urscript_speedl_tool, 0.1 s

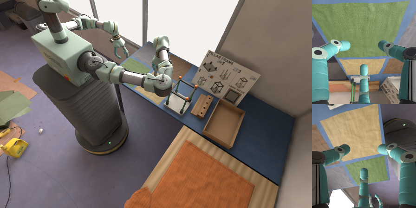R 73 823 777, 0 100 0, -99 0 -14, 59, tips 0 -38 146, 33 19 147, -32 19 147. L -204 938 1056, 26 95 -16, 13 13 98, 60, tips 0 38 147, 32 -19 146, -33 -19 146. Base. Camera 1875, 6 85 53, 100 -7 0

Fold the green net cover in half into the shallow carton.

speedl(in_tool([-0.131, 0.058, 0.014, -0.03, -0.06, -0.74]), a=5) # right
rq_move(148) # right
set_thumb([0.000, 0.000, 0.000]) # right
set_index([0.000, 0.000, 0.000]) # right
set_middle([0.000, 0.000, 0.000]) # right
speedl(in_tool([0.023, 0.006, 0.031, -0.15, 0.10, -0.58]), a=5) # left
rq_move(148) # left
set_thumb([0.000, 0.000, 0.000]) # left
set_index([0.000, 0.000, 0.000]) # left
set_middle([0.000, 0.000, 0.000]) # left
set_base([0.000, 0.000, 0.00])
